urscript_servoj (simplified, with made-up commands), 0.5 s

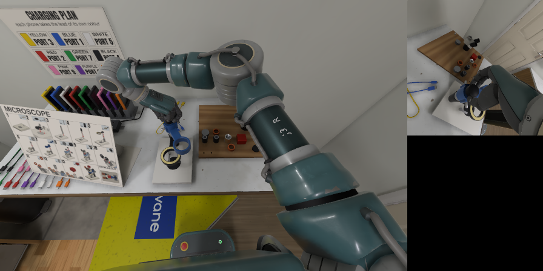R joints 96 -7 -104 66 91 -114 162, 521 80 206, 0 0 -100, -4 -100 0, 27, tips 15 25 124, 24 67 125, 6 66 125, -10 43 56, -22 42 51. Torso joints 686. Base. Head -6 55. Camera 120 -13 640, 58 -6 -81, -10 -99 0
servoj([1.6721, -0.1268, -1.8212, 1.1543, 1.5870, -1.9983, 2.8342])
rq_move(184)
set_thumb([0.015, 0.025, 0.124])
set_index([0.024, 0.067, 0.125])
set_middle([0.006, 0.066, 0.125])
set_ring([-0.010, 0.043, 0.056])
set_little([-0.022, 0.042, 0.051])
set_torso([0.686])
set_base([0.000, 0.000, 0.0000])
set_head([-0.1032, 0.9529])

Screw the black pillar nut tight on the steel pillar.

servoj([1.7010, 0.0526, -1.7957, 1.5803, 1.2213, -1.7895, 2.2819])
rq_move(158)
set_thumb([0.014, 0.019, 0.124])
set_index([0.024, 0.072, 0.125])
set_middle([0.006, 0.072, 0.125])
set_ring([-0.010, 0.042, 0.056])
set_torso([0.683])
set_base([0.000, 0.000, -0.0005])
